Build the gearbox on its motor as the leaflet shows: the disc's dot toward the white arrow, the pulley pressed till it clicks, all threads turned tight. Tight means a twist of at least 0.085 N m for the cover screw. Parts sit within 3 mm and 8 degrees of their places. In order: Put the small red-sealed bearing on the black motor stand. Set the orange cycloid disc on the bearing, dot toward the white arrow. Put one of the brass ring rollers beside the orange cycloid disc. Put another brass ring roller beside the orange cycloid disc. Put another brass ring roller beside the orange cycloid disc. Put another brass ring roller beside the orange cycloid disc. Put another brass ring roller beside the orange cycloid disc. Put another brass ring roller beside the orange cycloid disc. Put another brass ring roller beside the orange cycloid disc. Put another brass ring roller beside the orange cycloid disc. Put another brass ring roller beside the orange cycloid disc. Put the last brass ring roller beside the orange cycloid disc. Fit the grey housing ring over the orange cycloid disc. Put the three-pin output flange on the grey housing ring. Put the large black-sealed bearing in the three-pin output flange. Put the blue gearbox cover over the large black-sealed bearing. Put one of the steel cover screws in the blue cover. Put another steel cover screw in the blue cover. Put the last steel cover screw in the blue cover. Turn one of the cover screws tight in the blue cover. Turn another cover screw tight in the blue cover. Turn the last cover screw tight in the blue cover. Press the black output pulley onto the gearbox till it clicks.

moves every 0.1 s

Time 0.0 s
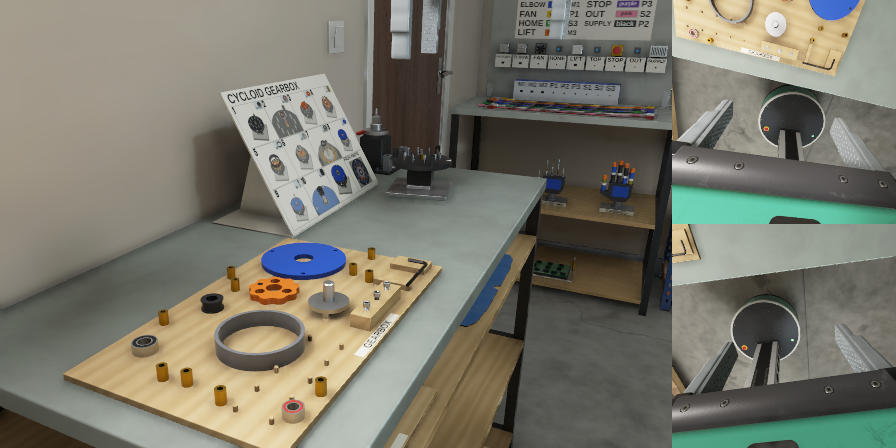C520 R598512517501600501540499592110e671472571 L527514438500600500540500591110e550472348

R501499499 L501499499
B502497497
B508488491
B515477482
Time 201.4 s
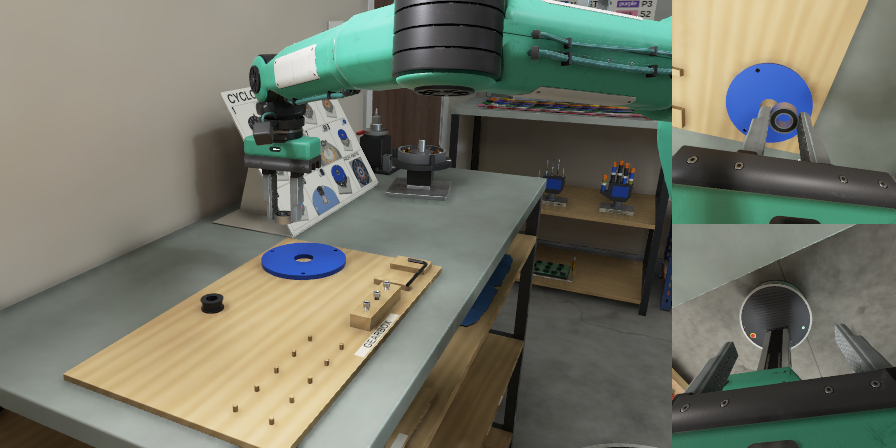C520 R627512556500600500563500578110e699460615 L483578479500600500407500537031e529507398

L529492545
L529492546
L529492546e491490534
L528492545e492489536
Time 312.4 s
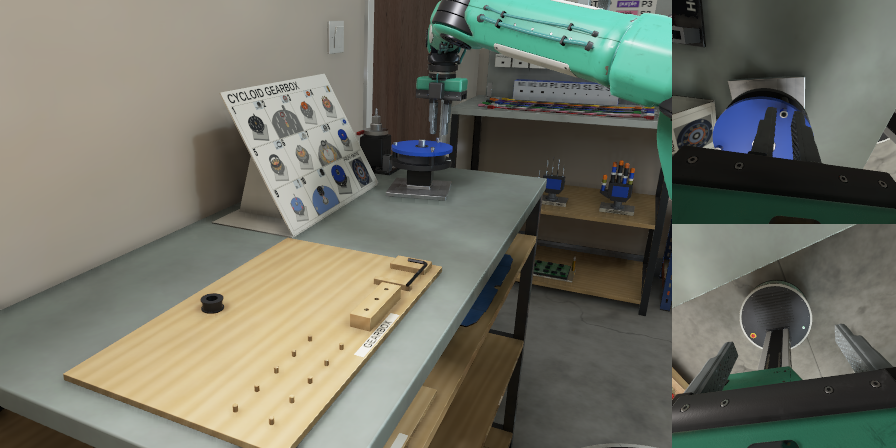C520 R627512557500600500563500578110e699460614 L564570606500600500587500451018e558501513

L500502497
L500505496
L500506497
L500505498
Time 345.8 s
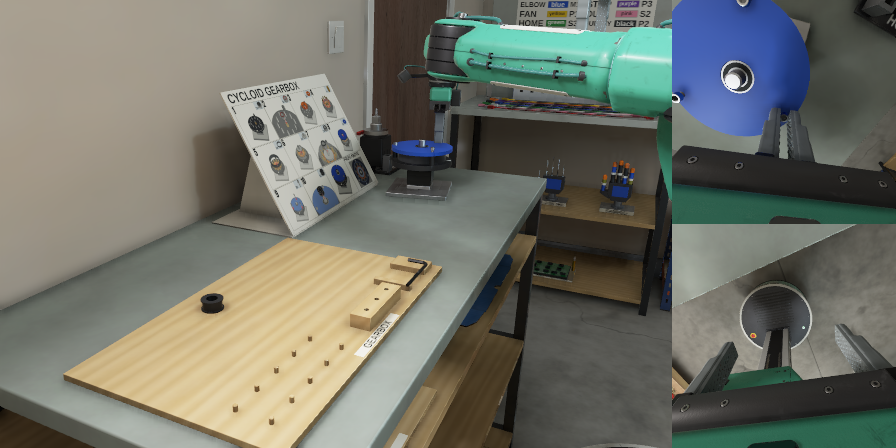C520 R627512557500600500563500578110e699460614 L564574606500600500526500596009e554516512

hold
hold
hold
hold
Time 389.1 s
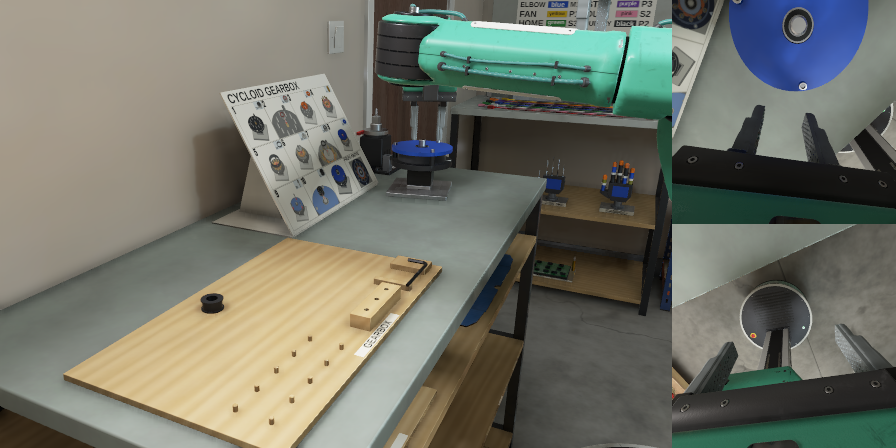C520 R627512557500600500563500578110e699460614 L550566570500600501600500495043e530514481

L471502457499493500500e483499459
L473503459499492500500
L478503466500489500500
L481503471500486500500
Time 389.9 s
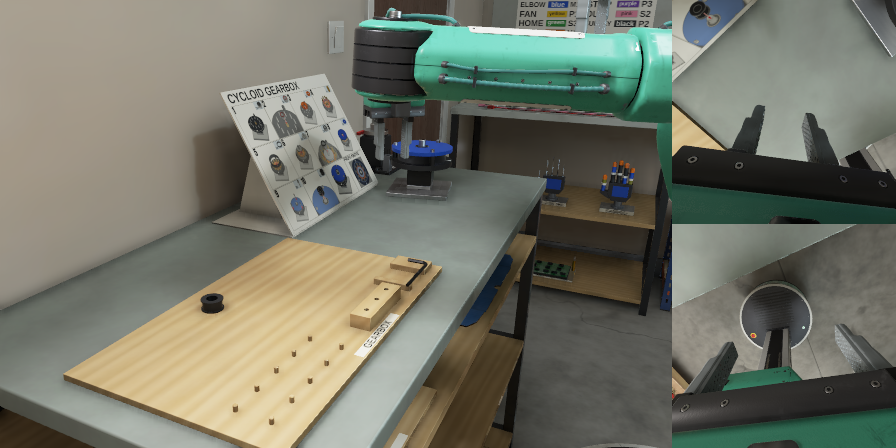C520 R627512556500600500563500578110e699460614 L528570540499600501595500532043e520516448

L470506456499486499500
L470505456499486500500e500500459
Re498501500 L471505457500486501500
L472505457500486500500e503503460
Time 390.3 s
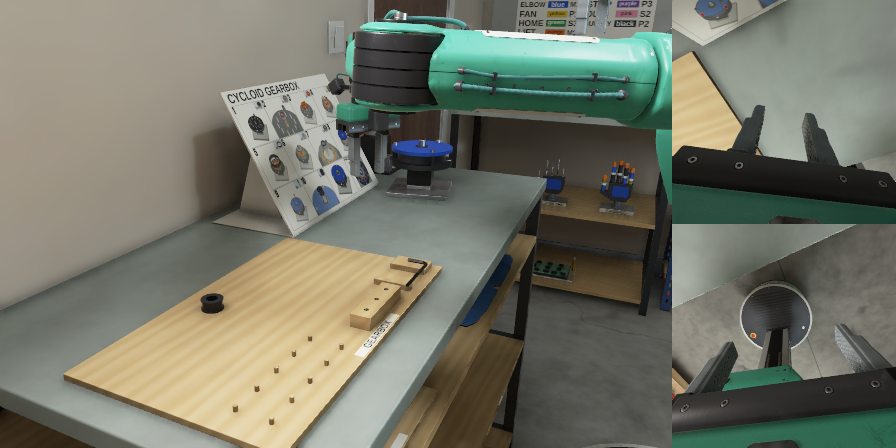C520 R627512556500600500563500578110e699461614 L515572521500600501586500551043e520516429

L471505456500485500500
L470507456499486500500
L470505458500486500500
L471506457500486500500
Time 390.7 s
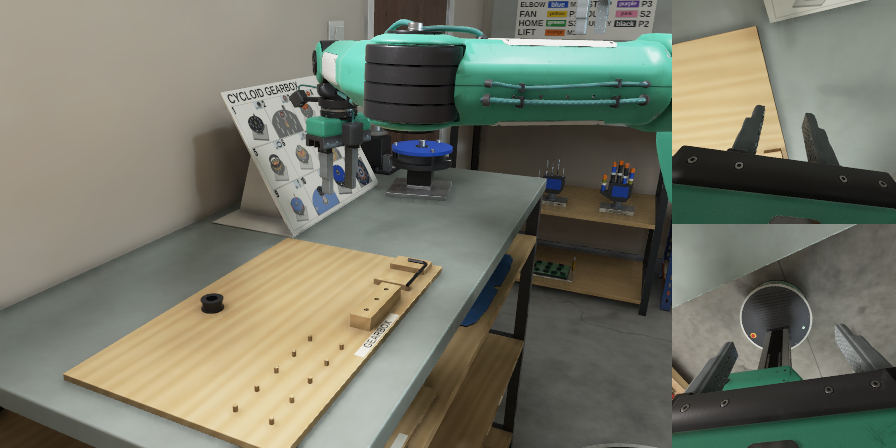C520 R627512556500600500563500578110e699461614 L502576502500600501573499569043e523519413

L472505457500486500500
L471505457499486501500
L471505457499486501500e509499476
L471505457500486500500
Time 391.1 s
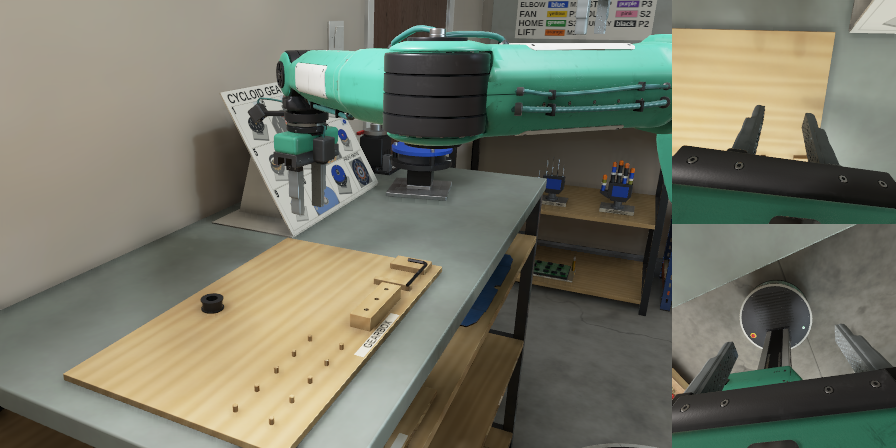C520 R627512556500600500563500578110e699460614 L489578483500600500557500582043e527520400

L471505457500486500500
L471506457500486500500
L471505457500485501500
L472504458499485501500
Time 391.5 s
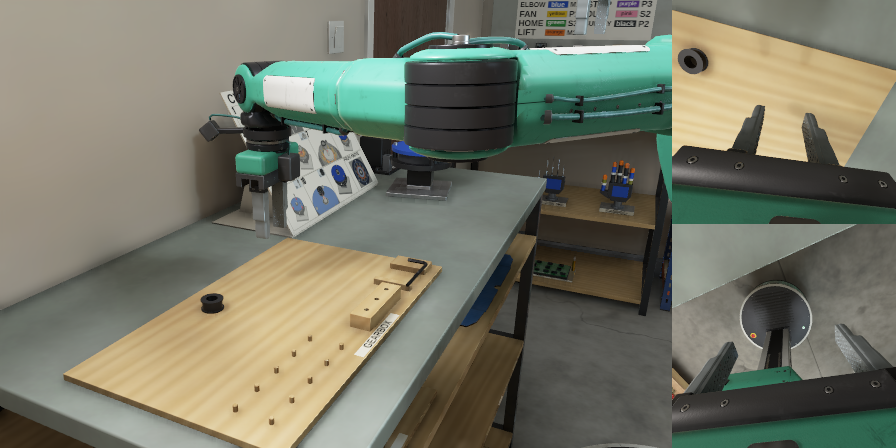C520 R627512556500600500563500578110e699460614 L475581465500600501537499593043e531521391

L475504461499486500500
L480504469500485500500
L487502480500484501500
L491501485500487501500
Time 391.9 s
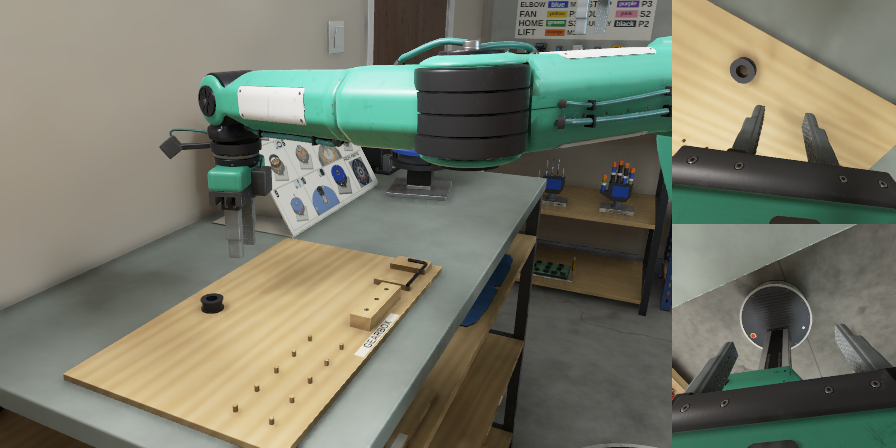C520 R627512556500600500563500578110e699460614 L467583453500600500516500599043e533522387

L490502484500491501500
L487504481
L486507479499499500500e499498501
L486510479
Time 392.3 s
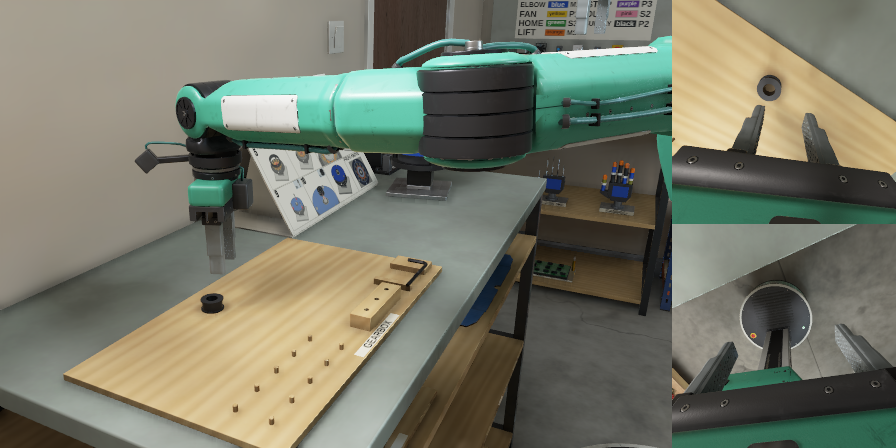C520 R627512556500600500563500578110e699460614 L461586444500600500510500600043e534522386

L488514482
L493515487
L497511493
L500506498
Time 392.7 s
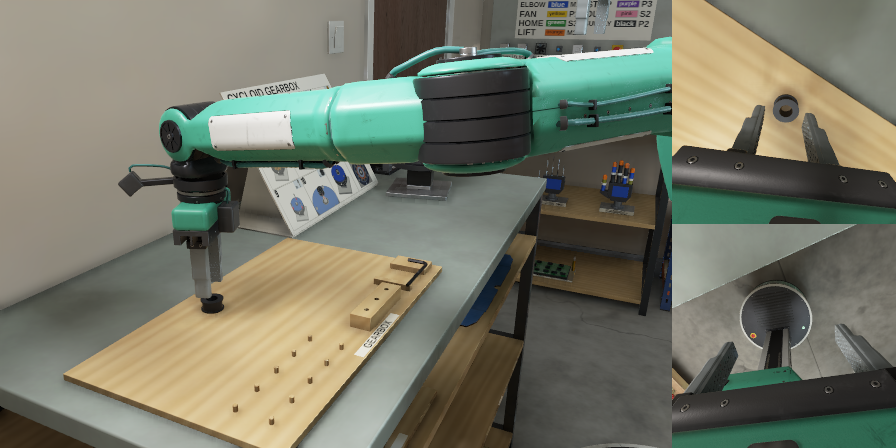C520 R627512556500600500563500578110e699460614 L457592440500600500510500599043e534523386

hold
hold
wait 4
L502498501
L502498502
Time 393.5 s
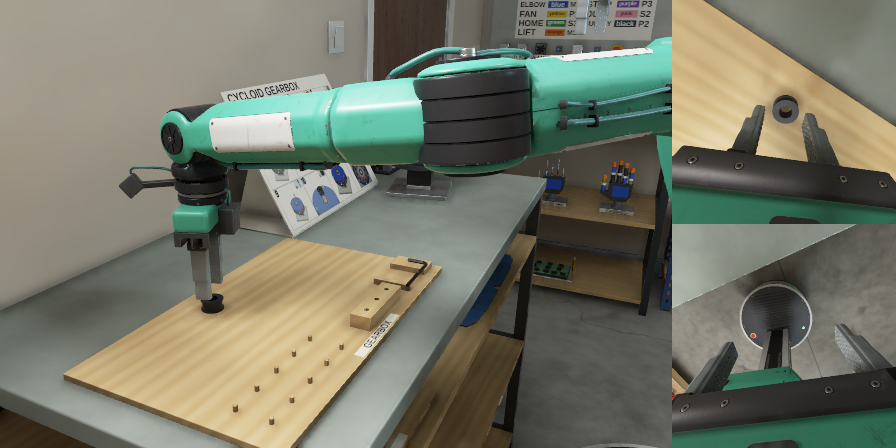C520 R627512556500600500563500578110e699460614 L458592440500600500510500599043e533524387

L502498501
hold
hold
L501501500
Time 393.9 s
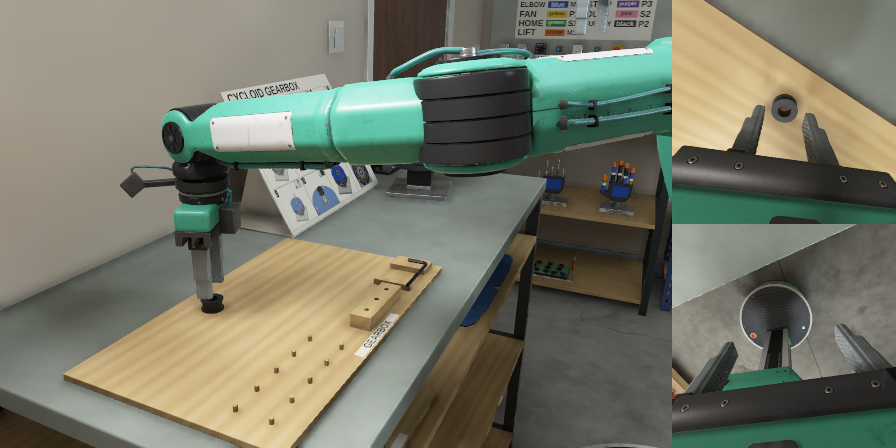C520 R627512556500600500563500578110e699460614 L458592440500600500510500599043e534524387

L501505500
L502510501
L502513501
L501511500
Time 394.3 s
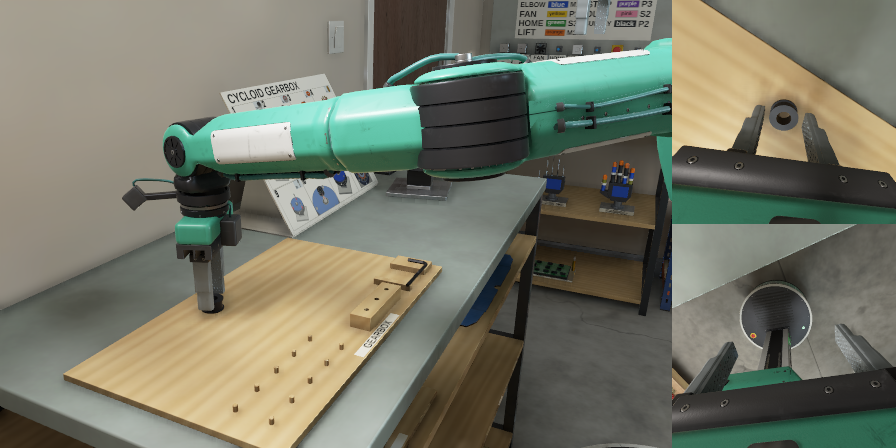C520 R627512556500600500563500578110e699460614 L458597440500600500510500599043e533525387

L501507500
hold
hold
L502498500500500500460
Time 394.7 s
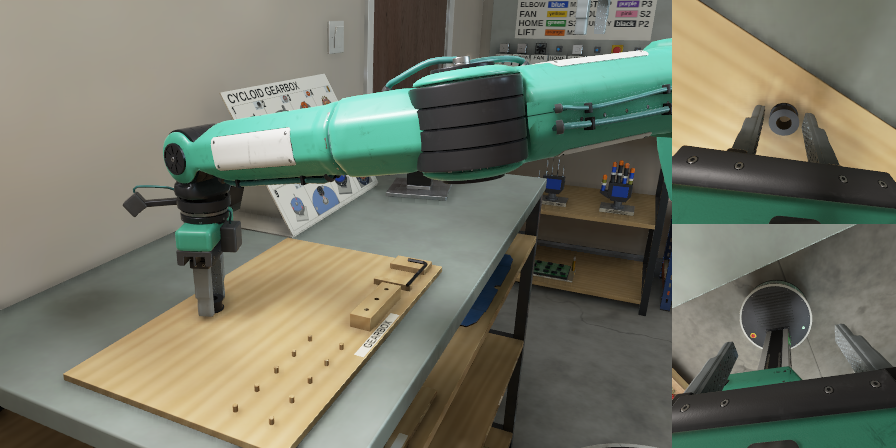C520 R627512556500600500563500578110e699460614 L458599440500600500510500599041e533526388

L502498500500500500460
L501498500500500501470
hold
hold
hold
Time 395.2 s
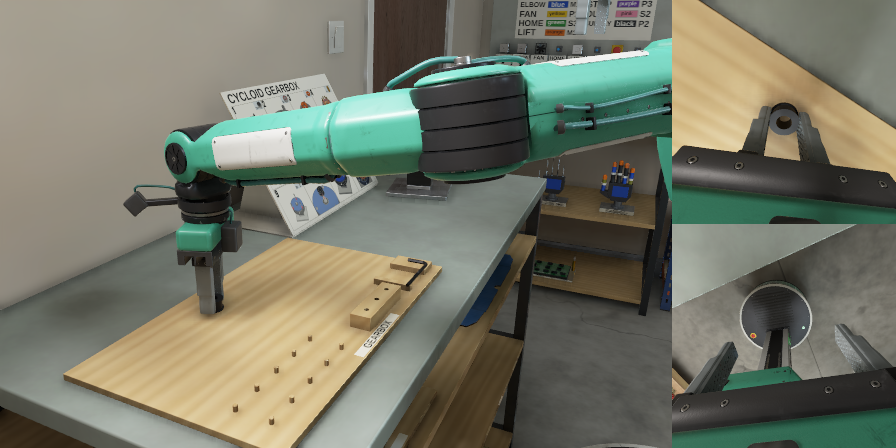C520 R627512556500600500563500578110e699460614 L458599440499600500510500599030e533525387

L501489500
L502480501
L504475504
L507477509
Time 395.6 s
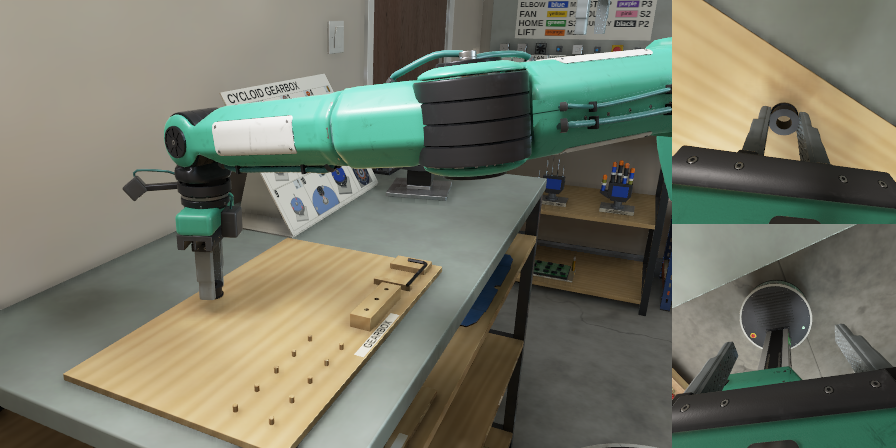C520 R627512556500600500563500578110e699460614 L458592441499600500510500599030e534524386

L515479523
L523483537500500499500
L528486545
L530489546e492495513
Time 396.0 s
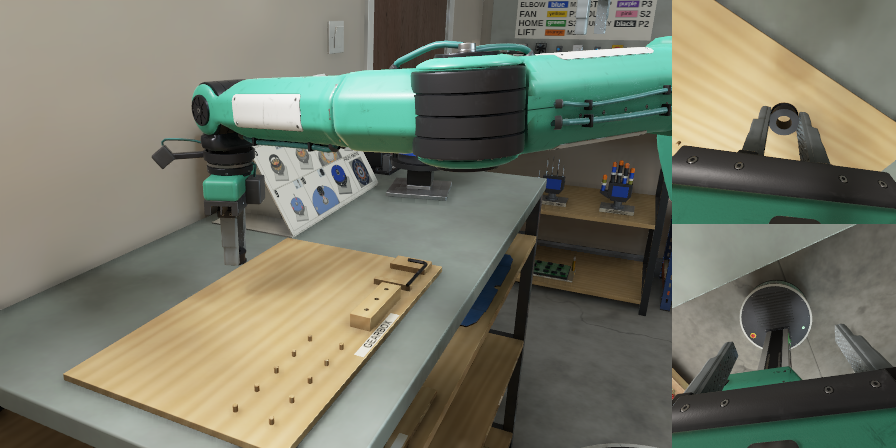C520 R627512556500600500563500578110e699460614 L467585455500600500510500599030e532523388

L530491546
L529491546501500500500
L529491547
L530491547
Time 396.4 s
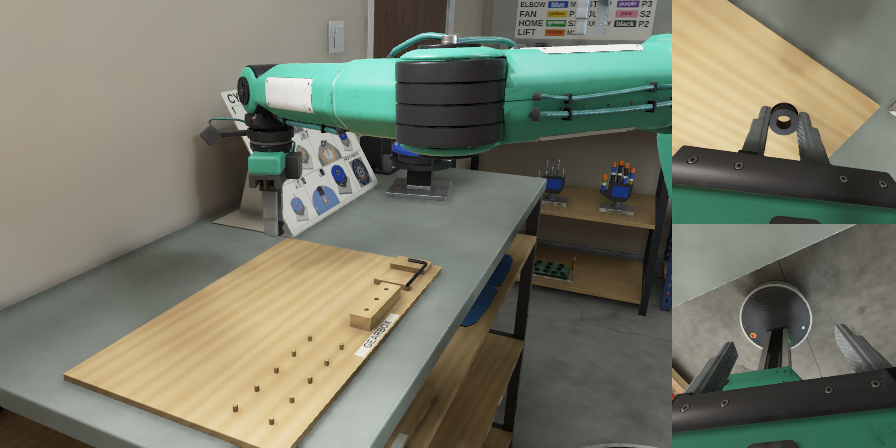C520 R627512556500600500563500578110e699460614 L479582474499600500510500600030e529521395

L530491547
Re500501501 L529490546e489495530
L529490546e489494532
L529491546e490497533
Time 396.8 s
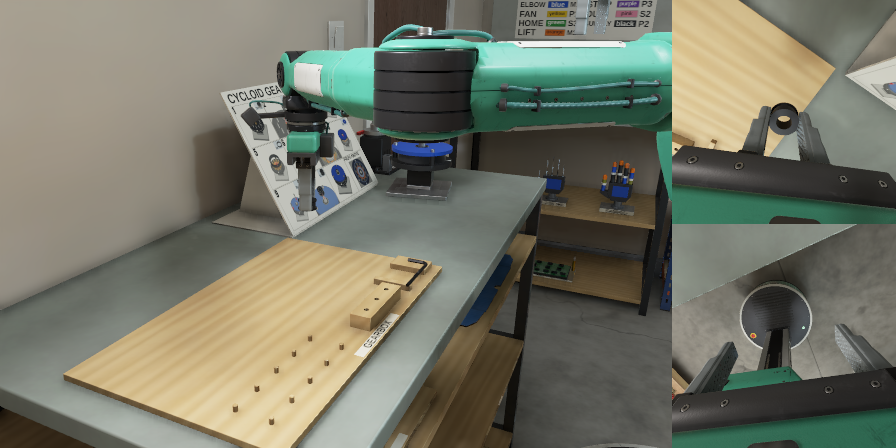C520 R627512556500600500563500578110e699460614 L491578495500600500510500600030e524520407

L529491546e490498538
L529491546e492495537
L530491546e493495540
L529491546
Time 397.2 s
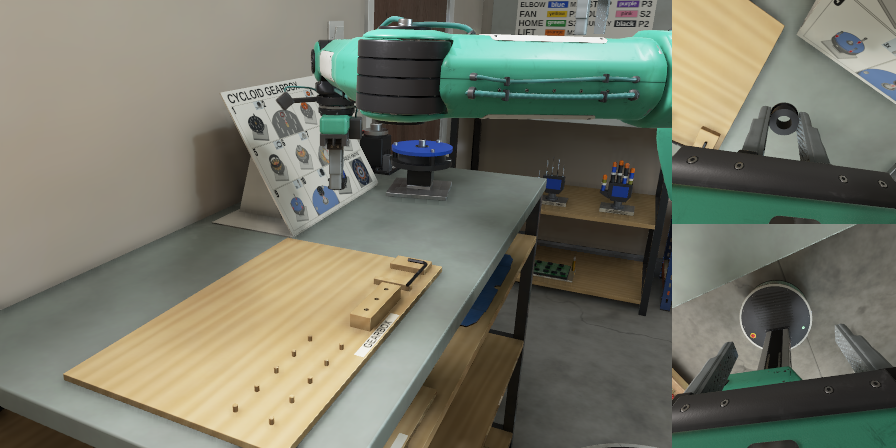C520 R627512556500600500563500578110e699460614 L504575515500600500510500599030e521518423

L529490546
L529491545
L529491546
L529491546
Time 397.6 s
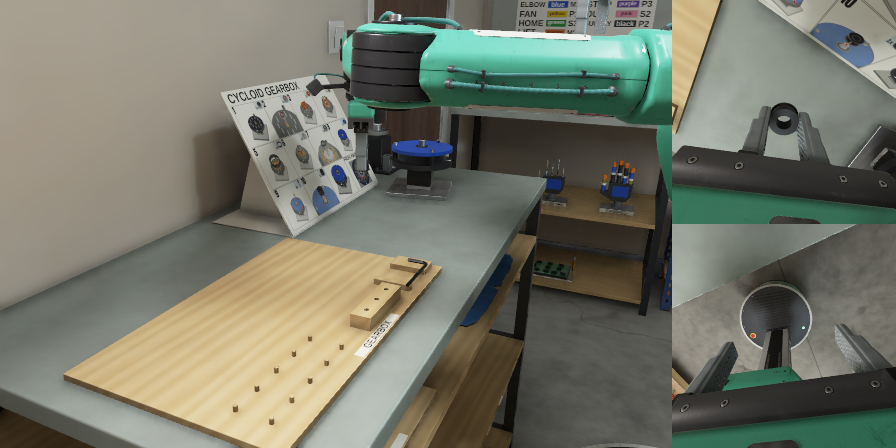C520 R627512556500600500563500578110e699460614 L516571535500600500510500600030e520516441

L529491546
L528491545
L529491546e511492549
L529491546e513494548
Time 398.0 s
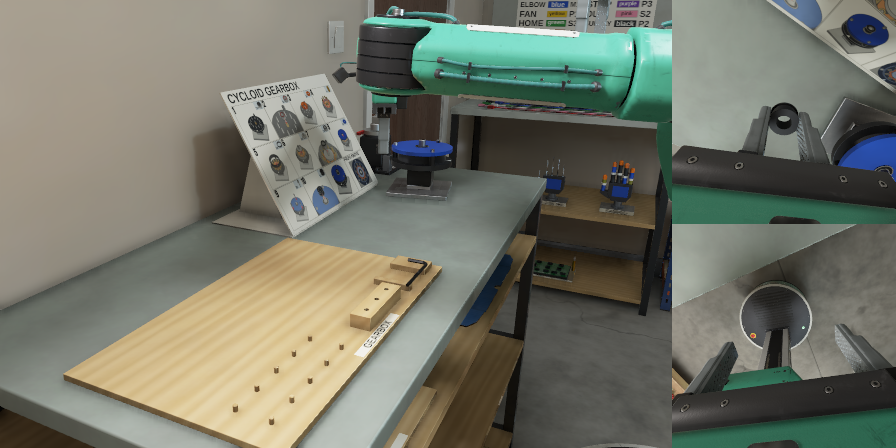C520 R627512556500600500563500578110e699460614 L528568555500600500510500600030e523514462

L529492545e516495549
L529493544e518497546
L529494545
L528493546
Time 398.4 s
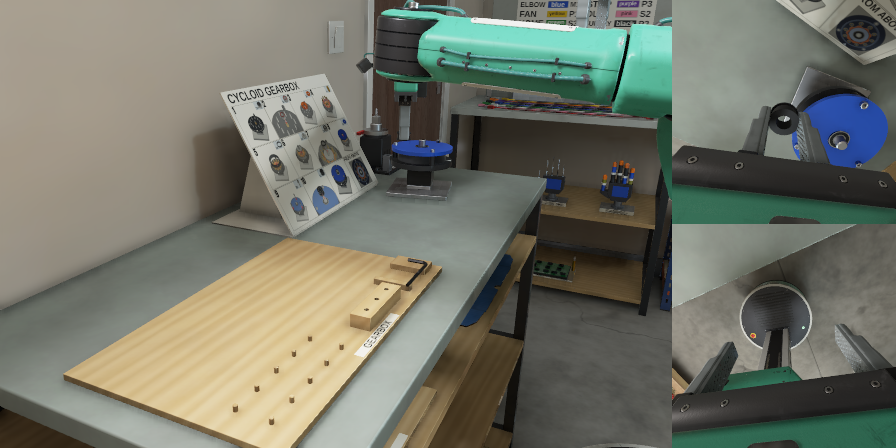C520 R627512556500600500563500578110e699459614 L541565575500600500510500599030e531512482

L527497542
L525499538
L519503529501500501500
L513507520
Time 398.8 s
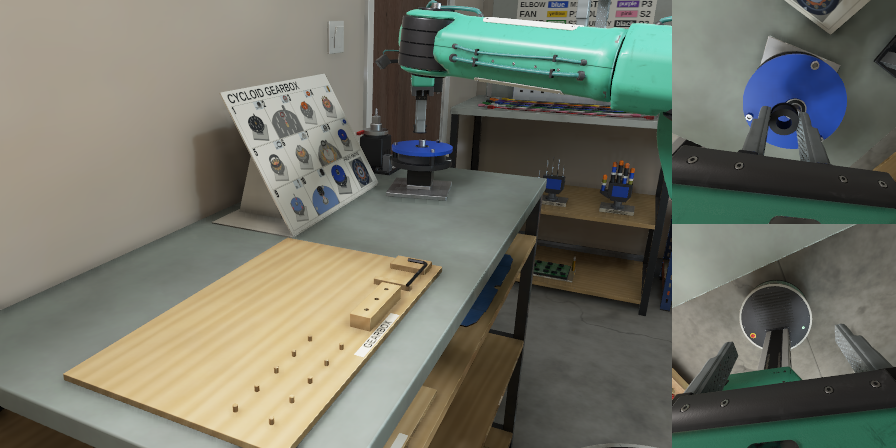C520 R627512557500600500563500578110e699459614 L551565592500600500510500599030e541513499

L506509509
L502508502
hold
hold
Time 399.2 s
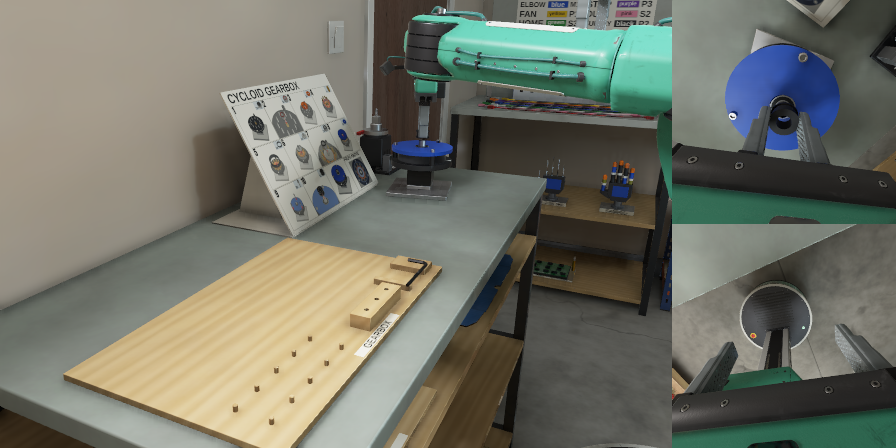C520 R627512557500600500563500578110e699459614 L553569595500600500510500599030e543514502

hold
hold
hold
L499500497
hold
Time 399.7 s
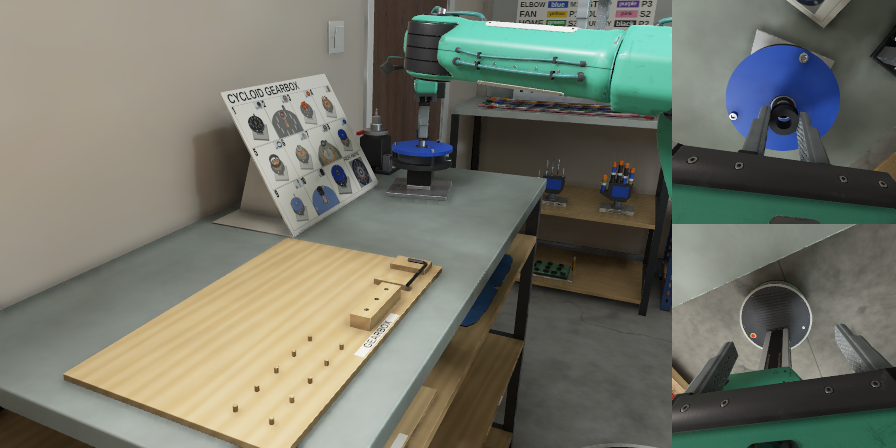C520 R627512557500600500563500578110e699459614 L553569595500600500510500599030e543514502

hold
L500499498
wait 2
L501500498
L501502498
L501503499
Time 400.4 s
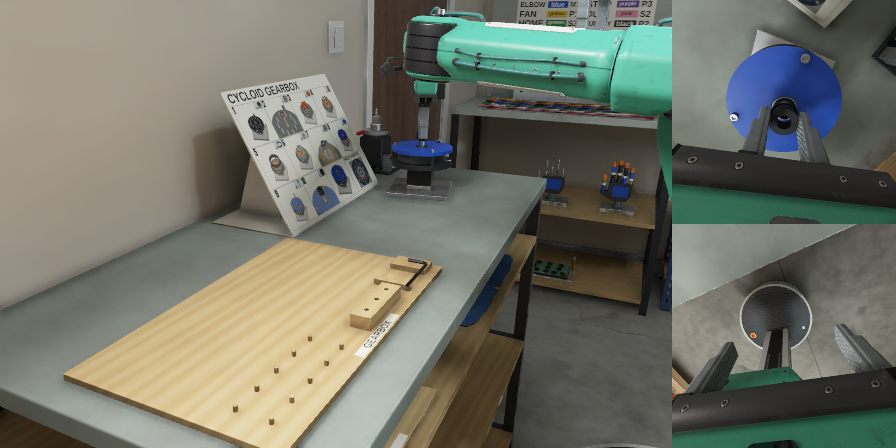C520 R627512557500600500563500578110e699459614 L553569595500600500510500599030e543515501

L500504499
L500504498
L500505498
L500504499
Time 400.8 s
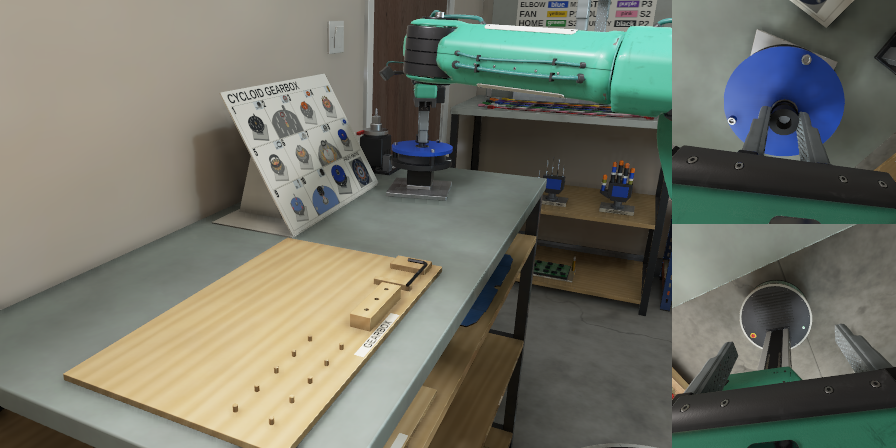C520 R627512557500600500563500578110e699459614 L553572595500600500510500599030e543516501

L500504499
L500504498
L500504498
L500504498
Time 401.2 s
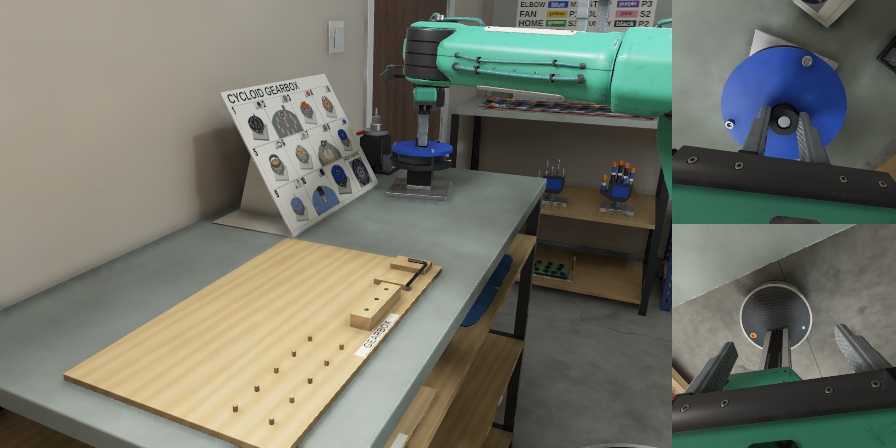C520 R627512557500600500563500578110e699459614 L553573595500600500510500599030e543517501

L501506498
L501507499
L500509498
L500509498
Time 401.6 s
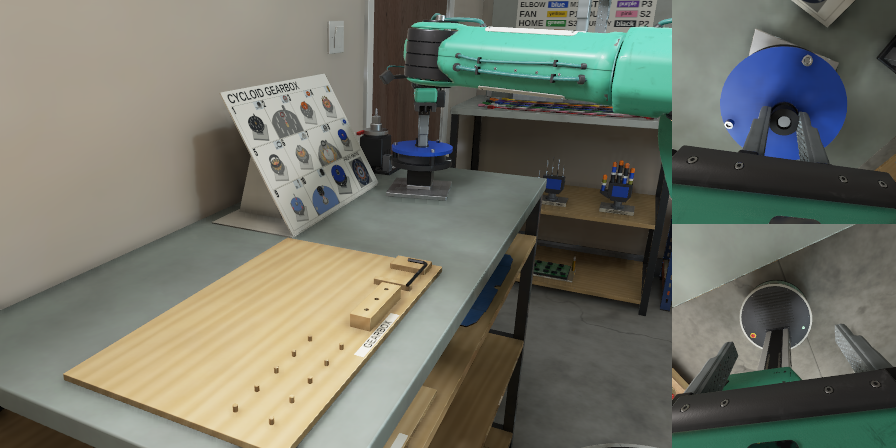C520 R627512556500600500563500578110e699459614 L553574595500600501510499599029e543517501

hold
hold
hold
L500505498
L500502498
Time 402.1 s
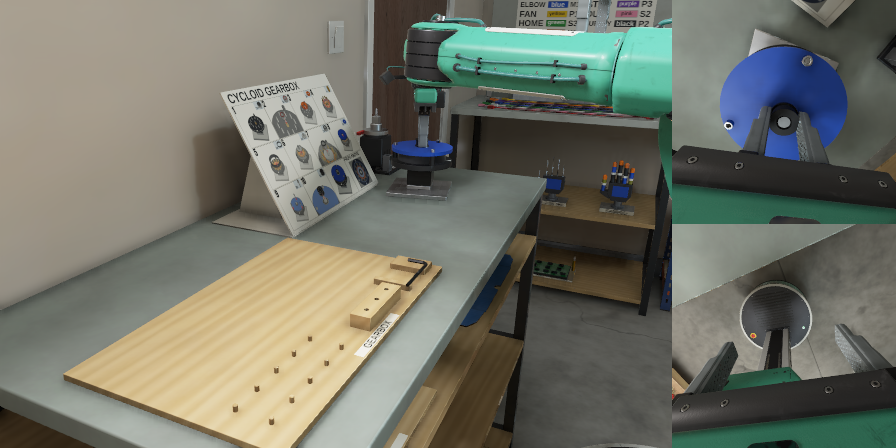C520 R627512557500600500563500578110e699460614 L553574595500600501510499599029e543517501

L500500498
L500499498500500500521
hold
hold
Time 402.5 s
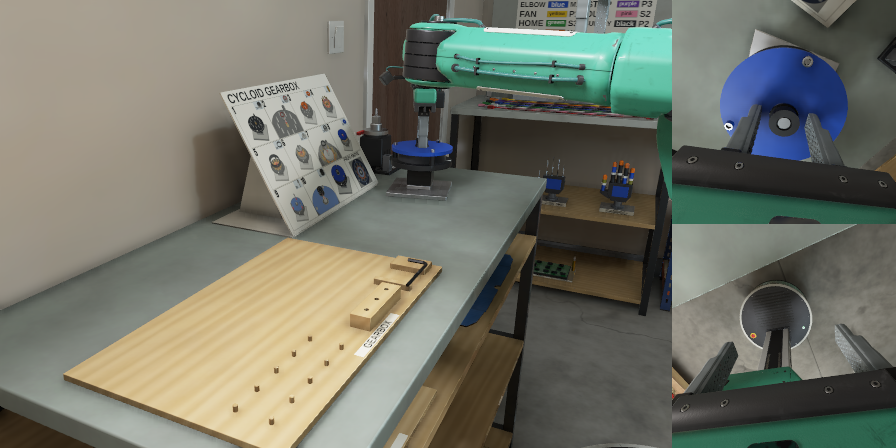C520 R627512557500600500563500578110e699460614 L552574595500600500510500599050e543517501

hold
L500498499
L500495499
L501490499
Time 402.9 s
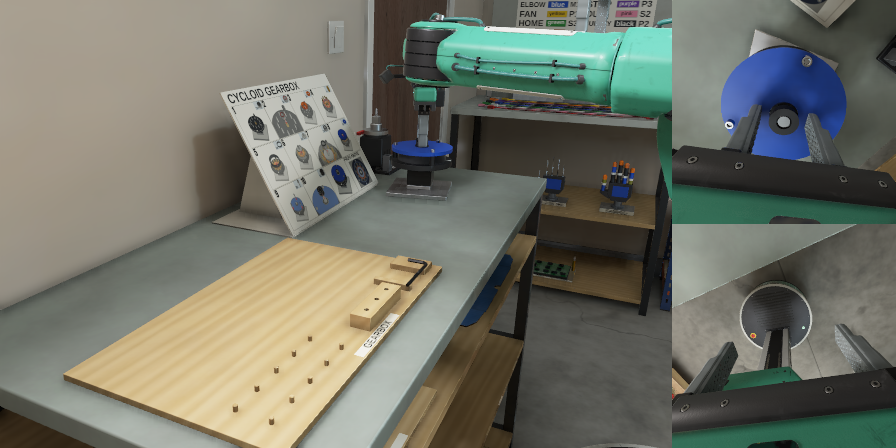C520 R627512557500600500563500578110e699459614 L552573595500600500510500599050e543517501

L501481498
L501471497
L505462495
L510458492
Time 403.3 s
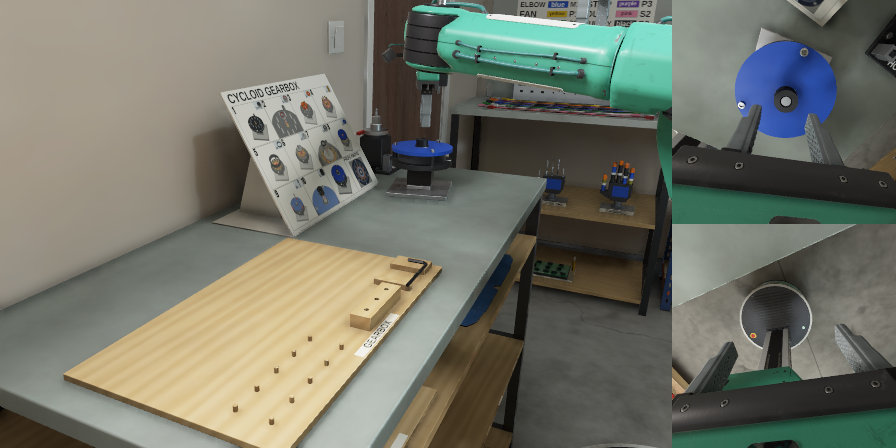C520 R627512557500600500563500578110e699459614 L554559594500600501510499599050e543511501

L517461485
L524466479
L528473476
L529478476
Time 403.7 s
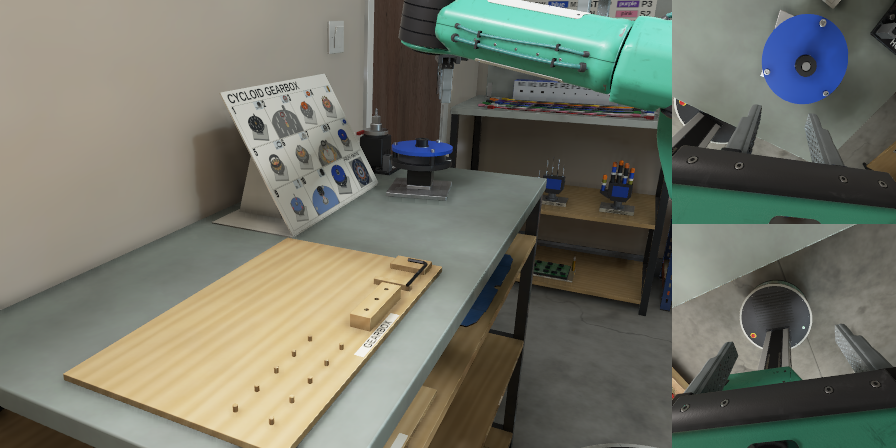C520 R627512557500600500563500578110e699459614 L564546585499600501510499599050e541503496

L526483479
L520487484
L513492489
L507495493
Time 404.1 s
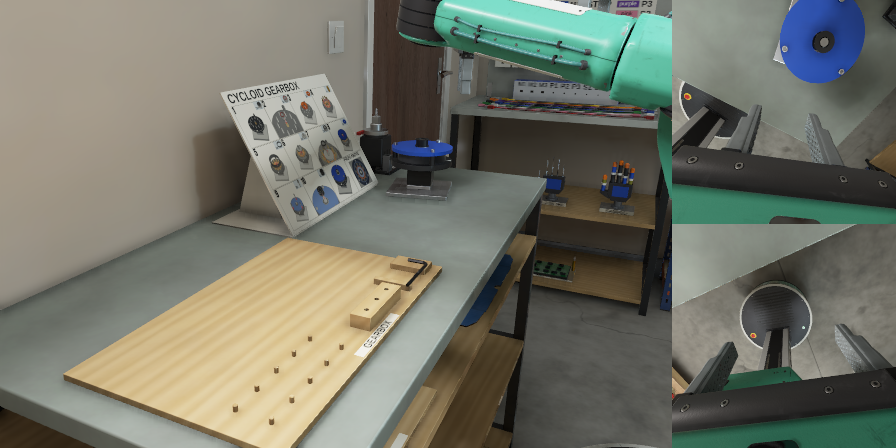C520 R627512557500600500563500578110e699459614 L572541580499600501510499599050e539500493

L503497496
hold
hold
hold
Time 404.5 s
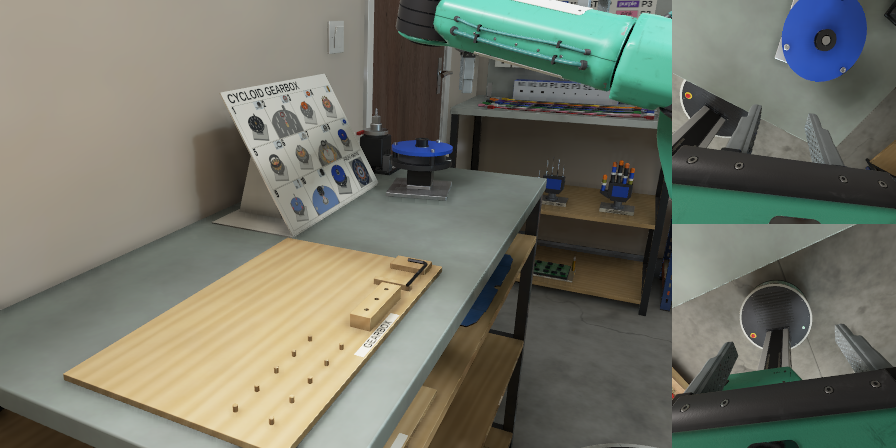C520 R627512557500600500563500578110e699459614 L572541579499600500510500599050e539499493

hold
hold
hold
hold
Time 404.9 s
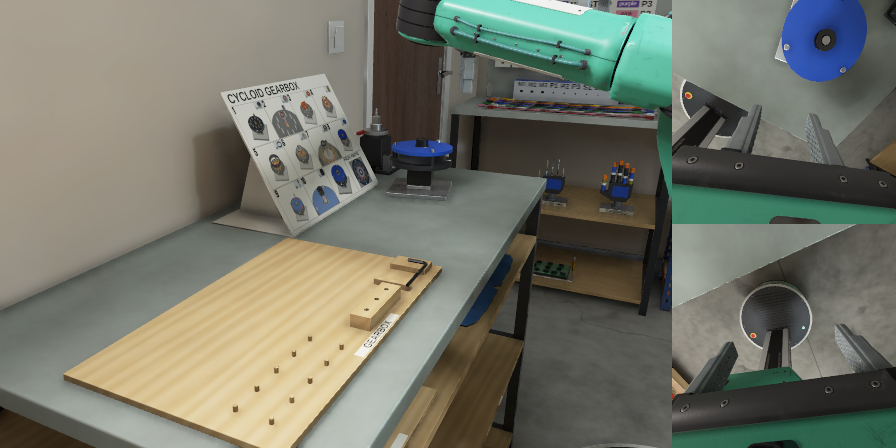C520 R627512557500600500563500578110e699459614 L572541579499600500510500599050e539499493

done
